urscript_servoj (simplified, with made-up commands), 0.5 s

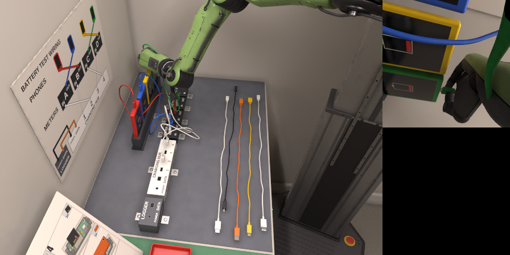R joints -52 64 73 -85 79, -31 -750 168, -85 -42 -32, 35 -90 25, 0, tips 13 39 105, 19 55 109, 7 45 63, -10 43 56. Torso joints 849. Base. Camera 786 -200 824, -62 -30 -73, -43 90 0
servoj([-0.9098, 1.1122, 1.2758, -1.4820, 1.3837])
rq_move(255)
set_thumb([0.013, 0.039, 0.105])
set_index([0.019, 0.055, 0.109])
set_middle([0.007, 0.045, 0.063])
set_ring([-0.010, 0.043, 0.056])
set_torso([0.849])
set_base([0.000, 0.000, 0.0000])

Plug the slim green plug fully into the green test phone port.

servoj([-0.8997, 1.1056, 1.2773, -1.4672, 1.3668])
set_thumb([0.019, 0.054, 0.096])
set_index([0.023, 0.038, 0.097])
set_middle([0.007, 0.045, 0.062])
set_ring([-0.010, 0.043, 0.055])
set_base([0.000, 0.000, -0.0002])
